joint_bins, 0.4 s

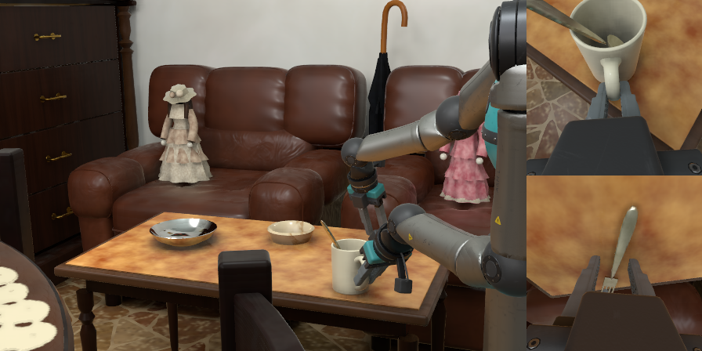R joints 35 41 -29 41 28 -75 -78, 379 -528 480, -13 -36 -92, 93 -36 1, 36. L joints -2 -1 -47 93 0 -46 -4, 318 -170 497, 47 -55 -69, -76 -65 0, 14. Torso joints 22. Camera -9 1113 1007, 38 -90 -22, -93 -38 -3

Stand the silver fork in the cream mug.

135 121 125 110 124 137 127 114 128 128 128 128 128 128 128 5 128
